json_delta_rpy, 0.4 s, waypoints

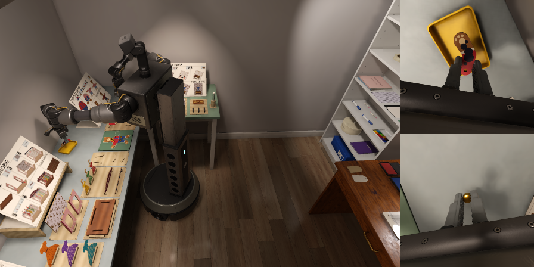R 492 -247 62, 0 0 -100, 80 60 0, 14. L 634 289 53, 0 0 -100, 88 -48 0, 20. Base. Camera -697 1062 1318, 25 -66 -71, -94 -35 0

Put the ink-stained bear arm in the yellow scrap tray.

{"right": {"position": {"x": -0.1, "y": 0.0, "z": 0.1}, "grip": 0.00}, "left": {"position": {"x": -2.4, "y": -2.9, "z": -34.3}, "rotation": {"roll": 0.0, "pitch": 0.0, "yaw": 0.2}, "grip": 0.00}, "base": {"forward": -0.1, "left": 0.0, "turn_left": 0.0}}
